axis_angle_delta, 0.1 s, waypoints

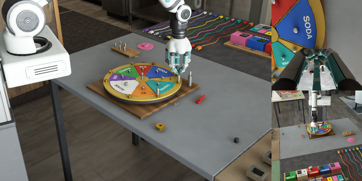R 645 22 69, 0 0 -100, 71 -71 0, 9, tips 0 -13 147, 11 -4 146, 7 10 147, -8 11 147, -13 -4 147. Base. Camera -55 -1105 725, 35 79 -50, 91 -42 -2

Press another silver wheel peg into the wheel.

position: 0.0 0.0 0.6; rotation: -0.62 0.78 0.00 0.2; gripper: 1.2; thumb: 0.0 -0.3 -0.1; index: 0.3 -0.1 -0.1; middle: 0.2 0.2 -0.1; ring: -0.1 0.2 -0.1; little: -0.2 -0.1 -0.1
base: 0.0 0.0 0.0
